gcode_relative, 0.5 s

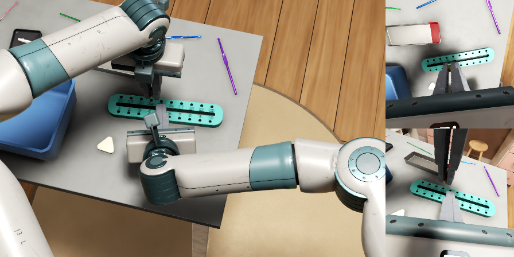R 617 274 33, 77 17 -62, 22 -98 0, 0. L 636 293 83, 0 0 -100, 0 -100 0, 7. Camera 122 130 1135, 39 6 -92, 15 -99 0

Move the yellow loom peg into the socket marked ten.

T1 G91 G1 X0.0 Y0.1 Z0.0 A0.0 B0.0 C0.0 S0.3
T2 G91 G1 X-10.0 Y-90.8 Z-20.6 A0.0 B0.0 C0.0 S0.0
